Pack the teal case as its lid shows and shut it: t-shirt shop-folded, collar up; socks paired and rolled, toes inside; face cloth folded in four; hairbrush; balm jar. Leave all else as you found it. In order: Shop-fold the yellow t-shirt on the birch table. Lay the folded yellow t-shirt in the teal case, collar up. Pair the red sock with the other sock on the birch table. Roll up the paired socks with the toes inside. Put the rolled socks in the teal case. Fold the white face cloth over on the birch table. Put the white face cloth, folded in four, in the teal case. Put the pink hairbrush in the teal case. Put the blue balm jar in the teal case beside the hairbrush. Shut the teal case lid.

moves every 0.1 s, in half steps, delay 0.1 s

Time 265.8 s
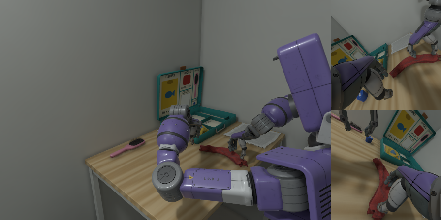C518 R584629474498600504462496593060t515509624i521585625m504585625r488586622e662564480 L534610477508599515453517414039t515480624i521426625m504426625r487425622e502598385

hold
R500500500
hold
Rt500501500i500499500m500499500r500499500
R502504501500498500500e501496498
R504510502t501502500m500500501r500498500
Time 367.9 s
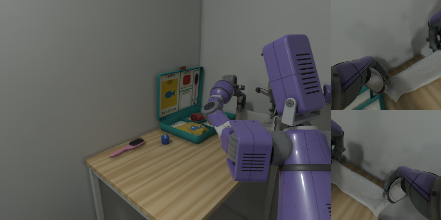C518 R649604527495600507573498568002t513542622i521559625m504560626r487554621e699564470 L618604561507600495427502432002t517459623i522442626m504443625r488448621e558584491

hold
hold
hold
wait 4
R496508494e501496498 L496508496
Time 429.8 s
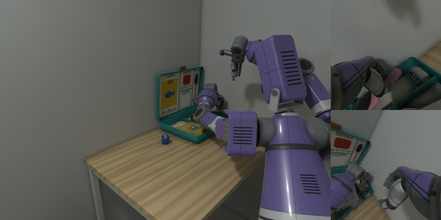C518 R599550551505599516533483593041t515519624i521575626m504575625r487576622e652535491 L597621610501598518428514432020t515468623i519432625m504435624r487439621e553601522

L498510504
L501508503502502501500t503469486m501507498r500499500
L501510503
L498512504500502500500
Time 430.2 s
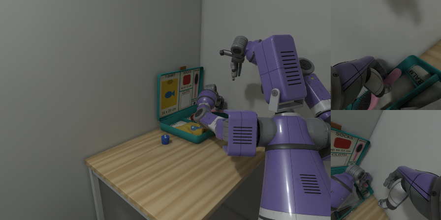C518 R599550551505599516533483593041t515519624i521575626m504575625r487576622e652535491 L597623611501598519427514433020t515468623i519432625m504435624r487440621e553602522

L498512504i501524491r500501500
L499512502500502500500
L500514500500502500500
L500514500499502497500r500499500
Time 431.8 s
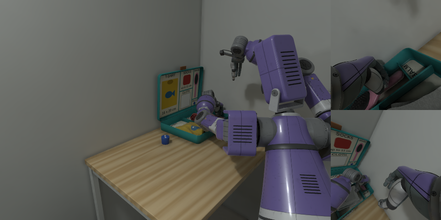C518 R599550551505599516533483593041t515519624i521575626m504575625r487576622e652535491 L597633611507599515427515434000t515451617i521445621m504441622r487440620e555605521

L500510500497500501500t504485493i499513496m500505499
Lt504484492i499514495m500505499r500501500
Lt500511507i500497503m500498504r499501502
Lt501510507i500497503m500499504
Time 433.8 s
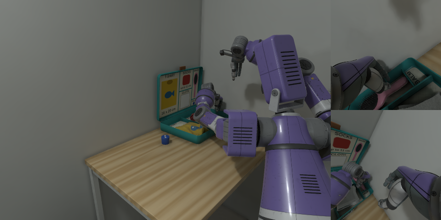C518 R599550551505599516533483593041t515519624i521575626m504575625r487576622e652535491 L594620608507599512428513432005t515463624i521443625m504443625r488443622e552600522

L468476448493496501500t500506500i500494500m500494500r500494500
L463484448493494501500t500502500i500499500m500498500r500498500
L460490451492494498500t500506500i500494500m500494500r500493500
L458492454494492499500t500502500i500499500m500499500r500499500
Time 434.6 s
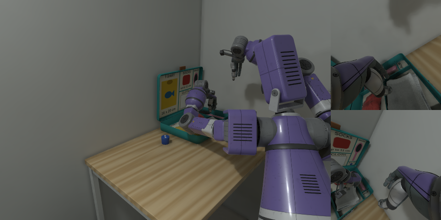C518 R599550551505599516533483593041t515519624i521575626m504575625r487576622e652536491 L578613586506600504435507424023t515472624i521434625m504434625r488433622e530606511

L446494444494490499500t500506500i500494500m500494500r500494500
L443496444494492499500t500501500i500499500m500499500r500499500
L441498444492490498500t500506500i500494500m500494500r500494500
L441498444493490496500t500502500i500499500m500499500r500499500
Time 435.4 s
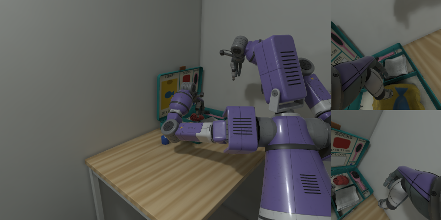C518 R599550551505599516533483593041t515519624i521575626m504575625r487576622e652536491 L551612560508600497449502414041t515481624i521425625m504425625r487424622e504604485

L442500451496488500500t500506500i500494500m500495500r500495500
L446502455498488499500t500506500i500495500m500495500r500495500e455436410
L455502460500490500500t500503500i500497500m500497500r500497500e460380397
L460500464500490500500t500504500i500496500m500496500r500496500e478338397
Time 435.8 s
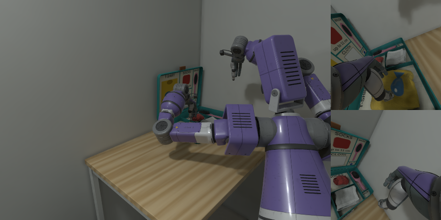C518 R599550551505599516533483593041t515519624i521575626m504575625r487576622e652536491 L540612551509599495456500410052t515486624i521420625m504420625r487419622e497597472

L462500468500490500500e499366421
L457500470500488500500r500498500e507414437
L448504465500486500500t500503500i500498500m500498500r500498500
L445506459498486499500t500503500i500498500m500498500r500498500
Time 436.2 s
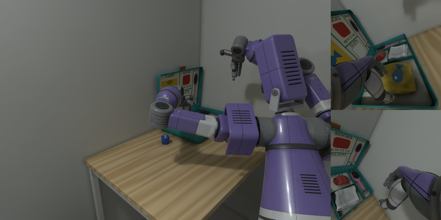C518 R599550551505599516533483593041t515519624i521575626m504575625r487576622e653535491 L532612544509600496463500407059t515490624i521416625m504416625r487415622e495569454

L445504459500486500500t500503500i500497500m500497500r500497500
L447506462500486500500t500502500
L451506464500488500500t500503500i500497500m500497500r500497500
L452506467500488500500r500497500
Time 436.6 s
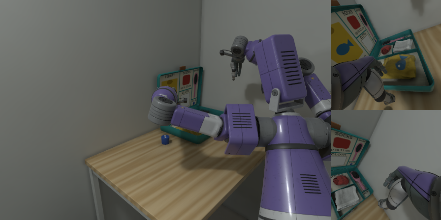C518 R599550551505599516533483593041t515519624i521575626m504575625r487576622e653535491 L518613535510599498474500403066t515493624i521413625m504413625r487412622e497561438

L457508470497488501500t500503500i500498500m500498500
L458508472497488501500t500503500i500498500m500497500r500498500
L459510475500488500500r500498500
L462514478500488500500t500502500i500498500m500498500r500498500
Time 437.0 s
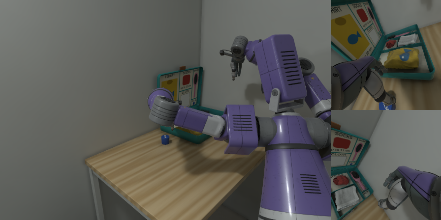C518 R599550551505599516533483593041t515519624i521575626m504575625r487576622e652535491 L510615529510599498482500402071t515497624i521410625m504410625r487410622e499559433

L462522481500486500500r500498500
L465526485499486502500
L479518492
L495506497
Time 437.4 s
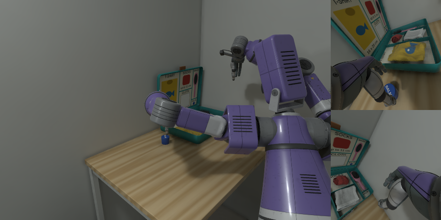C518 R599550551505599516533483593041t515519624i521575626m504575625r487576622e652535491 L501619525510599499492500400075t515498624i521408626m503408625r487407622e500558429

L500500500500500500500
hold
L500502500r500501500
L500506500
L499512502t500498500r500502500
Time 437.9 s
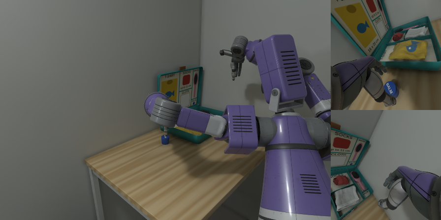C518 R599550551505599516533483593041t515519624i521575626m504575625r487576622e652535491 L501620525510599499493500400075t515498624i521408626m503408625r487407622e500558429

L496516503t500499500i500501500m501501500
L495518502t500498500i500502500m501502500r500502500
L497518501t500495500i499502500m500502500
L498518499t500497500i500502500m500502500r500502500
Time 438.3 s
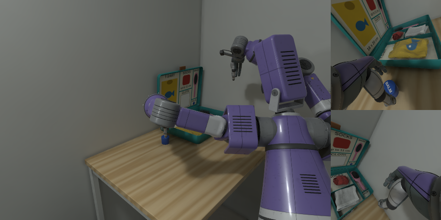C518 R599550551505599516533483593041t515519624i521575626m504575625r487576622e652535491 L500623525510599499492500400073t515497624i521409625m504409625r487409622e499559430

L498520499t500496500i500502500
L500520500t500491500i500505500m500503500r500502500
L500520500t500498500i500501500m500501500
L500516500t500502500r500502500
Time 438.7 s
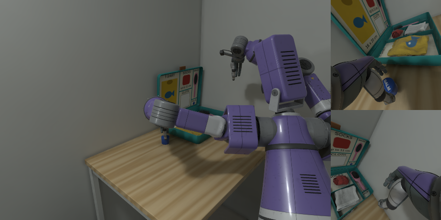C518 R599550551505599516533483593041t515519624i521575626m504575625r487576622e652535491 L500628525510599499492500400061t515489624i521414625m504412625r487412622e499561431

L500514500i500499500m500501500r500501500
L500514500i500501500
Li500501500
hold
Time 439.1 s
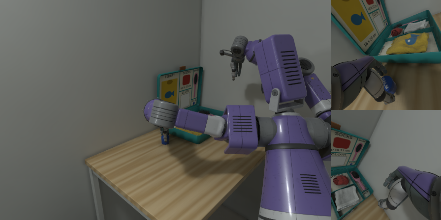C518 R599550551505599516533483593041t515519624i521575626m504575625r487576622e652535491 L500631525510599499492500400065t515492624i521413625m504413625r487413622e498561431

Lt500499500
Lr500504500
Lt500493500i500503500m500502500
Lt500497500i500502500m500503500r500502500
Lt500496500i500502500m500502500r500501500
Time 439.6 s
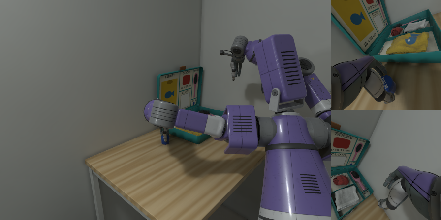C518 R599550551505599516533483593041t515519624i521575626m504575625r487576622e652535491 L500631525510599499492500400058t515488624i521415625m504415625r487416622e498561431

Lt501490500i500506500m500504500
Lt500501500i500501500m500501500
Lt500501500i500500499r500503500
Lt499501500i500501500m500501500r500501500
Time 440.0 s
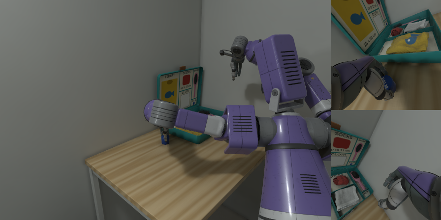C518 R599550551505599516533483593041t515519624i521575626m504575625r487576622e652535491 L500631525510599499492500400052t515485624i521418625m504417625r487417622e498561431

Lt500497500i500505500m500505500r500505500
hold
Lt500501500i500501500m500501500r500504500
Lt500495500i500502500m500501500r500505500
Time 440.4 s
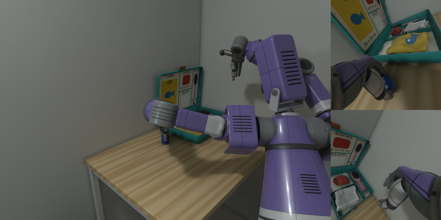C518 R599550551505599516533483593041t515519624i521575626m504575625r487576622e652535491 L500631525510599499492500400047t515484624i521422625m504421625r487422622e498561431

Lt500498500i500503500m500503500r500503500
Lt500493500i500508500m500509500r500507500
Lt500493500i500512500m500509500
Lt500493499i500501500m500500499r500502500
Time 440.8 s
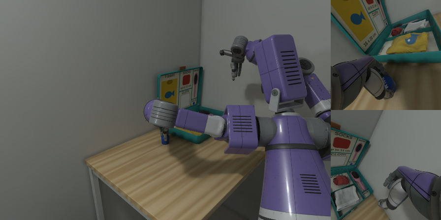C518 R599550551505599516533483593041t515519624i521575626m504575625r487576622e652535491 L500631525510599499492500400041t515483625i521428626m504425626r487429622e498561431

Lt501485497i500502499m500499499
Lt502480495i499505498m500501498
Lt501484496i499508498m500505498
Lt501484497i499512498m500509498r500502500
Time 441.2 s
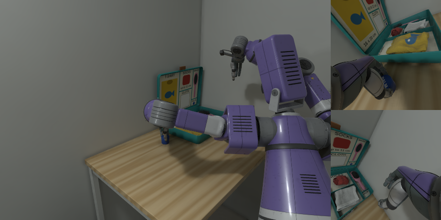C518 R599550551505599516533483593041t515519624i521575626m504575625r487576622e652535491 L500631525510599499492500400040t515478624i521424625m504422625r487429622e498561431

Lt501485497
hold
Lt501483496m500507499
L500494500
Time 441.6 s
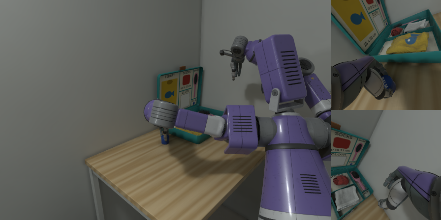C518 R599550551505599516533483593041t515519624i521575626m504575625r487576622e652535491 L500631525510599499492500400040t515479624i521426625m504423625r487430622e498561431

L502484501
L502476501
L503474499
L503472499
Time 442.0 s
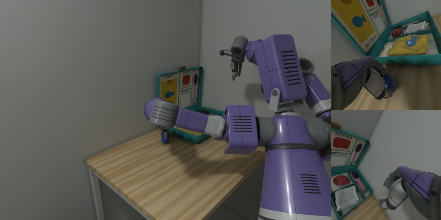C518 R599550551505599516533483593041t515519624i521575626m504575625r487576622e652535491 L500627525510599499492500400040t515479624i521426625m503423625r487430622e499561431

L504470500
L506468501500502500500
L510468503
L513470502500502500500
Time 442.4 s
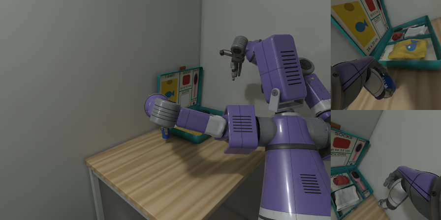C518 R599550551505599516533483593041t515519624i521575626m504575625r487576622e652535491 L501621525510599499492500400040t515479624i521426625m503423625r487430622e499559429

L514474503500504500500
L514476503
L514480503
L511486501500502500500
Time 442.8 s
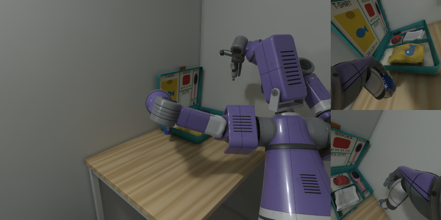C518 R599550551505599516533483593041t515519624i521575626m504575625r487576622e652535491 L504615526510599499490500401040t515479624i521426625m503423625r487430622e500558429

hold
hold
R502500501 L501500503
R510504498 L511498514500506500500
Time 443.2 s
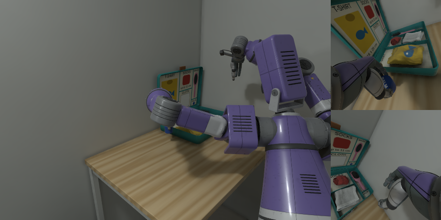C518 R599550551505599516533483593041t515519624i521575626m504575625r487576622e652535491 L505614526510600499489500401040t515479624i521426625m503423625r487430622e500557429

R520508496502498501500 L522496527500512500500
R526512497 L529496532500516500500
R526512497501498498500 L530496533500516500500
R528512494501498498500 L530496533500516500500
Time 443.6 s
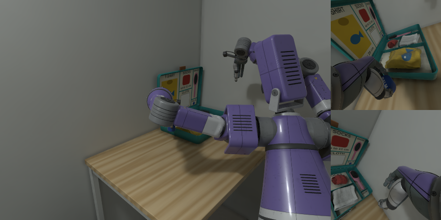C518 R604552551505598517532482593041t515519624i521575626m504575625r487576622e658536492 L510613531510599498480500402040t515479624i521426625m503423625r487430622e498560434

R530512495 L532496534500516500500t500483496m501507498
R533512496503498499500e542500501 L534496535500518500500
R533514496e543500499 L534496535501518498500
R535514493501498498500e545504500 L538496537501518498500
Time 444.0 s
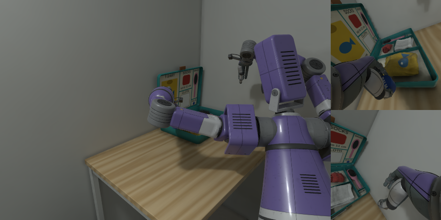C518 R610555550506598519530480593041t515519624i521575626m504575625r487576622e666536493 L517613539509599496468500405040t514479624i521426625m504423625r487430622e496564443

R537516494500496500500e547506501 L539496538500518500500
R538516495502496501500 L540498540500520500500
R538516495503498499500 L542496541502522501500
R538516495501498498500 L543498539502520501500
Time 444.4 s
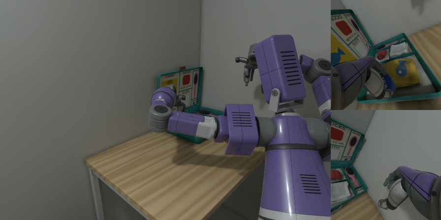C518 R618558548505598521528479594041t515519624i521575626m504575625r487576622e677537493 L526612547509599495454500411040t514479624i521426625m504423625r487430622e494575456

R538516495501496498500 L541500539500518500500
R538516495 L546500541500514500500
R539516493503498499500 L552500544500510500500
R537514494503498499500 L555500543500506500500
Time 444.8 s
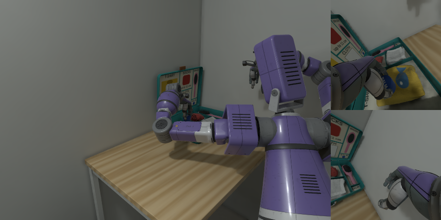C518 R626562547506597522526477594041t515519624i521575626m504575625r487576622e686540493 L536612555509599494444500417040t514479624i521426625m504423625r487430622e498597474

R534512495 L555500543500506500500
R531514496500498500500 L556500544500506500500
R529514496500496500500e535508488 L557500542502506501500
R530512495 L559500543502508501500
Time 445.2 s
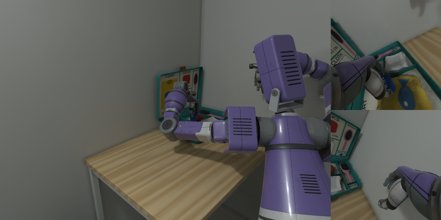C518 R634565546506597524524476594041t515519624i521575626m504575625r487576622e697543491 L549612566508599494440500420040t514479624i521426625m504423625r487430622e509604493

R528510494503498499500 L558500540500508500500
R524510496 L560500541500506500500
R521510497 L558502540500506500500t502483497
R514506498 L559502539502506501500
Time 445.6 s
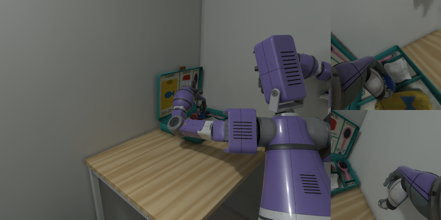C518 R639567545506597525522474594041t515519624i521575626m504575625r487576622e701544489 L560612573508599493436500423040t514479624i521426625m504423625r487430622e517604501

L560502537502506501500
L556500535501506498500
L555500534501506498500
L554502531500506500500
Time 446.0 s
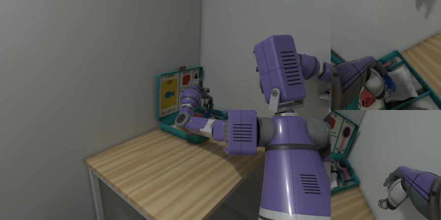C518 R640568545506597525523474594041t515519624i521575626m504575625r487576622e703545489 L573612581508599492432500426040t515479624i521426625m504423625r487430622e527604510

L555500530502506501500
L551500528502504501500
L547502526500504500500
L549502522
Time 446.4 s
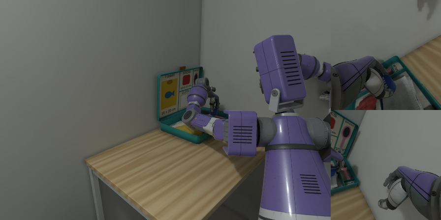C518 R640568545506597525523475594041t515519624i521575626m504575625r487576622e703545489 L586612588507599492429500429040t515479624i521426625m504423625r487430622e539601517

L547504517
L549504513
L548504511
L547506508
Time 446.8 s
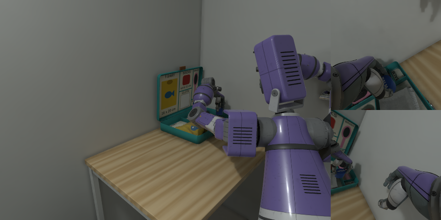C518 R640568545506597525523475594041t515519624i521575626m504575625r487576622e703545489 L596614591507599492429499430040t515479624i521426625m504423625r487430622e547600520

L548506506
L547504505
L545504505
L546506503
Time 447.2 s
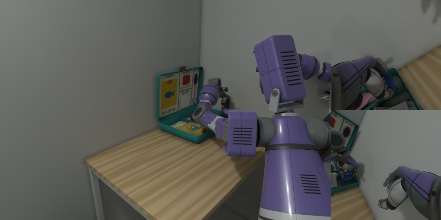C518 R640568545506597525523475594041t515519624i521575626m504575625r487576622e703545489 L605614592507599492429500430040t515479624i521426625m504423625r487430622e552600522

L541506503500502500500
L526502502
hold
hold
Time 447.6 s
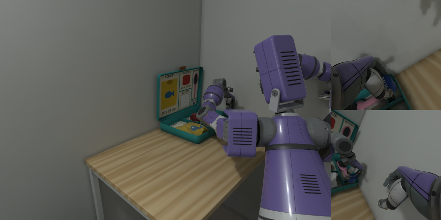C518 R640568545506597525523475594041t515519624i521575626m504575625r487576622e703545489 L612615592507599492428499430040t515479624i521426625m504423625r487430622e558599523

L500504500
L502510501
L502512501
L500512500
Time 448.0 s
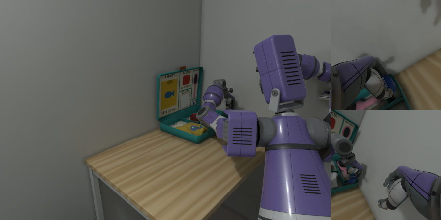C518 R640568545506597525523475594041t515519624i521575626m504575625r487576622e703545489 L612617593507599492428500430040t515479624i521426625m504423625r487430622e557600523

L500512500
L502514501
L502514501
L502516501
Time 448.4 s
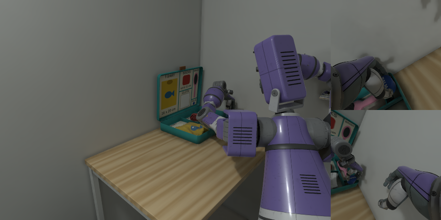C518 R640568545506597525523475594041t515519624i521575626m504575625r487576622e703545489 L612620593507599492428500430040t515479624i521426625m504423625r487430622e557602523

L500518500
L500518500
L500516500
L500516500
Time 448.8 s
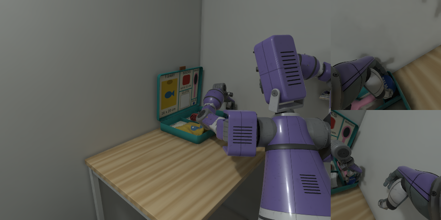C518 R640568545506597525523475594041t515519624i521575626m504575625r487576622e703545489 L613623593507599492428500430040t515479624i521426625m504423625r487430622e557604522

L500516500
L502514501
L502512501
L500514500
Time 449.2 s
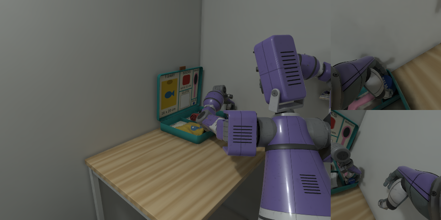C518 R640568545506597525523475594041t515519624i521575626m504575625r487576622e703545489 L613626593507599492428500430040t515480624i521426625m504424625r487430622e557606522

L500518500
L500520500
L500520500
hold
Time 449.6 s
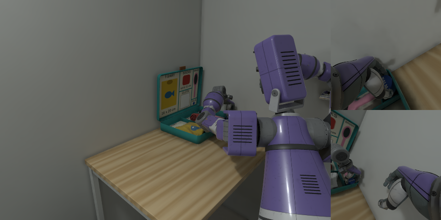C518 R640567544506597525523474594041t515519624i521575626m504575625r487576622e703545489 L613627593509599494428502430040t515480625i521426625m504424625r487430622e556607521

hold
hold
hold
L498510499497500501500t502482496m500505500e494498499
L497502496501500498500
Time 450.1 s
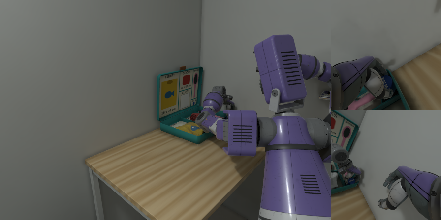C518 R640568545506597525523474594041t515519624i521575626m504575625r487576622e703545489 L613627593509599495428503430040t515480625i521426625m504424625r487430622e555607521

L496500496502498496500
L494500495503498495500
L494502495
L497506496
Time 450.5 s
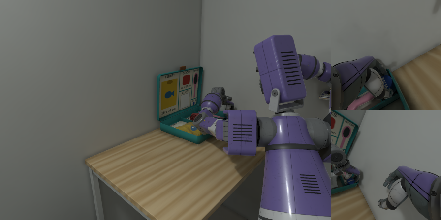C518 R640568545506597525523475594041t515519624i521575626m504575625r487576622e703545489 L612627592512599497429507430040t515480624i521426625m504423626r487430622e552609520

L500506500
L500506500
hold
hold
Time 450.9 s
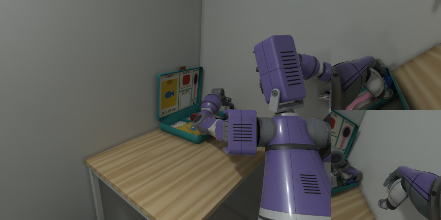C518 R640568545506597525523475594041t515519624i521575626m504575625r487576622e703545489 L612628592512599497429507430040t515480624i521426625m504423626r487430622e552610519

hold
L500502500t501491498i500505499m500503499
Lt499500500i500501500m500501500
L498502499t500501500i500499500m500499500r500499500
L497500496
Lt501500500i500499500m500498500r500498500
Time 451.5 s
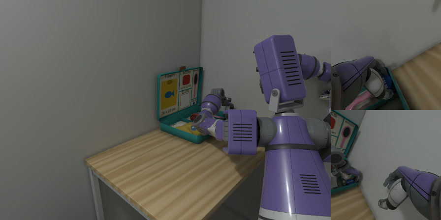C518 R640568545506597525523475594041t515519624i521575626m504575625r487576622e703545489 L611629592512599497429507430043t515482625i521425626m504423626r487430622e551610519

Lt500501500i500498500m500498500r500497500
Lt500502500i500498500m500498500r500497500
Lt500503500m500500499r500496500
Lt500502500m500502500r500494500
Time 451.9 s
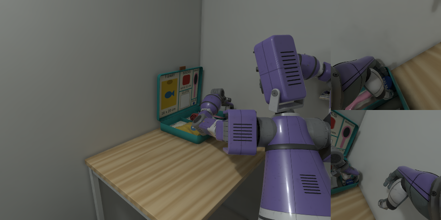C518 R640568545506597525523475594041t515519624i521575626m504575625r487576622e703545489 L611629591512599497429507430046t515483625i521423626m504420626r487427622e551610519

L500498500m500502500r500496500
L500490500
L500482500
L500476500
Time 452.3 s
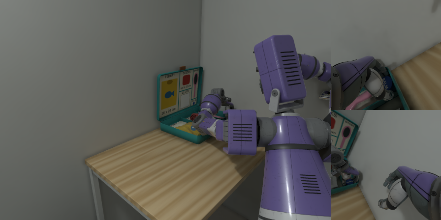C518 R640568545506597525523475594041t515519624i521575626m504575625r487576622e703545489 L611628591512599497429507430047t515484625i521423626m504422626r487422622e551610519

L500474500
L498470499501498498500
L495470497504496497500t500501500i500499500m500499500r500499500
L490470497504494497500
